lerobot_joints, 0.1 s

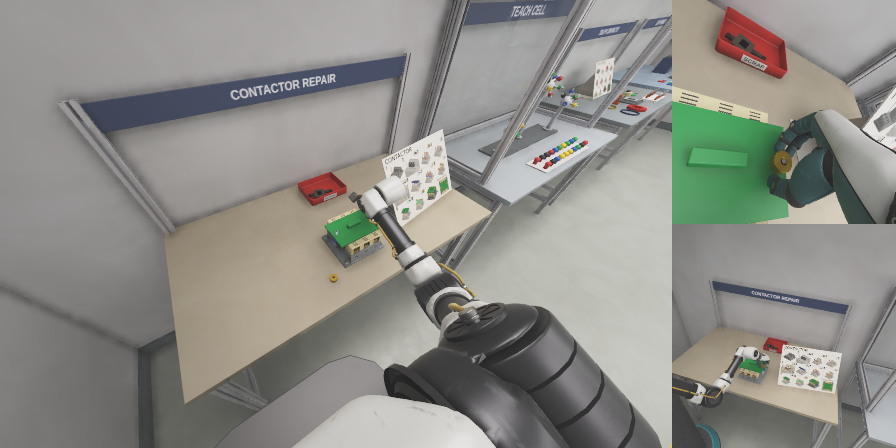R joints 18 32 87 17 -71 23, 518 -480 116, -1 -1 -100, 91 -41 0, 28, tips 15 25 124, 24 69 125, 6 69 125, -10 41 60, -21 40 55. Torso joints 455. Base. Head -32 46. Camera 60 -48 709, 59 -36 -72, -52 -85 0
{"j1.pos": 18.2, "j2.pos": 32.5, "j3.pos": 86.8, "j4.pos": 17.1, "j5.pos": -71.5, "j6.pos": 22.7, "grip.pos": 30, "thumb_x.pos": 15.5, "thumb_y.pos": 25.3, "thumb_z.pos": 124.0, "index_x.pos": 24.4, "index_y.pos": 68.6, "index_z.pos": 125.4, "middle_x.pos": 6.3, "middle_y.pos": 68.8, "middle_z.pos": 125.1, "ring_x.pos": -9.7, "ring_y.pos": 41.3, "ring_z.pos": 60.0, "little_x.pos": -21.5, "little_y.pos": 39.7, "little_z.pos": 54.6, "t1.pos": 454.9, "forward.pos": 0.0, "left.pos": 0.0, "turn_left.pos": 0.0, "pan.pos": -31.5, "tilt.pos": 45.9}

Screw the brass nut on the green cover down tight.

{"j1.pos": 18.3, "j2.pos": 39.7, "j3.pos": 84.7, "j4.pos": 41.0, "j5.pos": -67.2, "j6.pos": -4.5, "grip.pos": 30, "thumb_x.pos": 15.5, "thumb_y.pos": 25.0, "thumb_z.pos": 124.0, "index_x.pos": 23.4, "index_y.pos": 68.6, "index_z.pos": 125.4, "middle_x.pos": 6.3, "middle_y.pos": 68.6, "middle_z.pos": 125.0, "ring_x.pos": -9.7, "ring_y.pos": 41.4, "ring_z.pos": 61.9, "little_x.pos": -21.5, "little_y.pos": 39.8, "little_z.pos": 56.6, "t1.pos": 454.9, "forward.pos": 0.0, "left.pos": 0.1, "turn_left.pos": 0.0, "pan.pos": -31.5, "tilt.pos": 45.9}
